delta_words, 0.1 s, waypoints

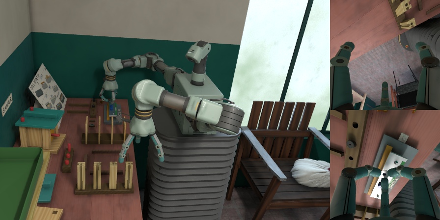R -258 875 1827, 0 100 0, 100 0 2, 17, tips 0 -18 132, 14 8 133, -14 7 133. L -22 657 974, 0 100 0, -18 0 98, 142, tips 0 82 147, 71 -41 147, -71 -41 147. Base. Camera 946, 5 44 90, 99 -10 0

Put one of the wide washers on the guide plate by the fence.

R right 11 down 5 away 20 ccw 1 close 15t500503498i495497497m506497497 L near 1 B500500500
